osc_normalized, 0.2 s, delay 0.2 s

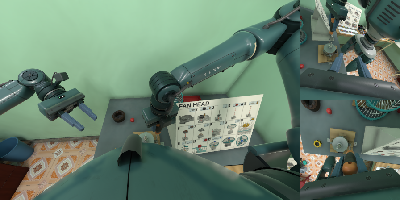R 291 -71 1004, 2 0 -100, 28 -96 0, 33. L 308 175 1072, -55 -69 -48, -83 50 24, 42. Base. Head -8 48. Camera 107 -11 1373, 66 -9 -74, -14 -99 0

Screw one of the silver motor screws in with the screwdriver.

[0.002, -0.004, 0.000, 0.004, 0.010, -0.719, 0.99, 0.000, 0.000, 0.000, 0.000, 0.000, 0.000, 0.23, 0.000, 0.000, 0.000, 0.000, 0.000]
